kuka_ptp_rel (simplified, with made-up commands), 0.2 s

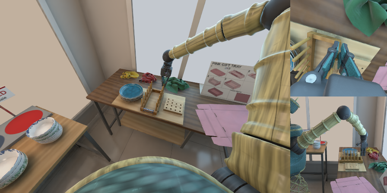R joints 137 31 22 98 -48 -55 60, 775 -310 124, 0 -1 -100, -52 -85 0, 9. Torso joints 557. Base. Head -11 43. Camera 132 -16 611, 72 -14 -68, -19 -98 0

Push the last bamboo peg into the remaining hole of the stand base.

PTP_REL {A1 -0.11, A2 -0.03, A3 -0.02, A4 -0.01, A5 -0.02, A6 0.09, A7 0.02}
GRIP(0.0)
